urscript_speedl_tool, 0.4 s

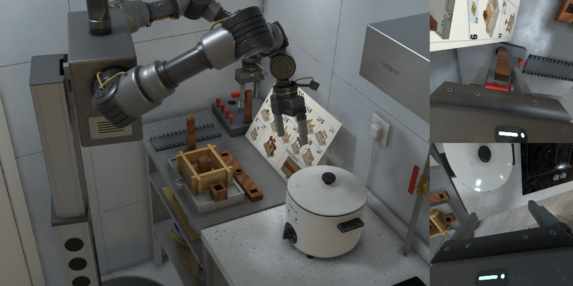R 222 906 1360, 17 94 -28, 43 -33 -84, 110. L 141 1147 2017, 0 100 0, -93 0 -36, 46. Base. Camera 1316, 0 56 83, 100 0 0

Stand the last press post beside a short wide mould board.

speedl(in_tool([0.000, 0.000, 0.000, 0.00, 0.00, 0.00]), a=5) # right
rq_move(0) # right
speedl(in_tool([-0.001, 0.000, 0.014, 0.00, -0.01, 0.00]), a=5) # left
rq_move(149) # left
set_base([0.000, 0.000, 0.000])
